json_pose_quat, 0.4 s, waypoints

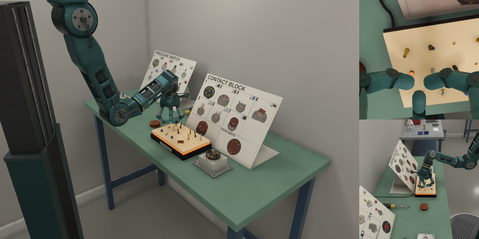R 375 269 72, 0 -1 -100, -13 -99 1, 15, tips 0 -16 136, 14 8 136, -14 8 136. Base. Camera 288 -900 650, 10 90 -43, 99 -11 -1
{"arm": {"position": [0.375, 0.269, 0.072], "rotation": [0.003, 0.998, -0.066, 0.002], "gripper": 0.015, "thumb": [0.000, -0.016, 0.136], "index": [0.014, 0.008, 0.136], "middle": [-0.014, 0.008, 0.136]}, "base": [0.000, 0.000, 0.000]}

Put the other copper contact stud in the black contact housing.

{"arm": {"position": [0.369, 0.279, 0.040], "rotation": [-0.001, 0.999, -0.040, 0.003], "gripper": 0.016, "thumb": [0.000, -0.017, 0.136]}}
